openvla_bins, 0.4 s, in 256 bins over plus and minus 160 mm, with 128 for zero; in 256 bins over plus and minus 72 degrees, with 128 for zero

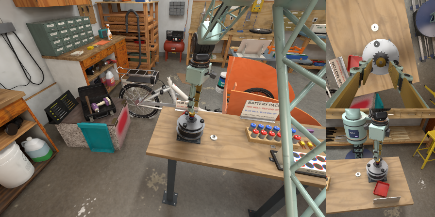R 174 -17 844, 0 80 61, -57 50 -65, 52. Base. Camera 732, 0 -80 -60

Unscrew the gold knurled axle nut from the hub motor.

128 144 140 128 128 128 75 128 128 128
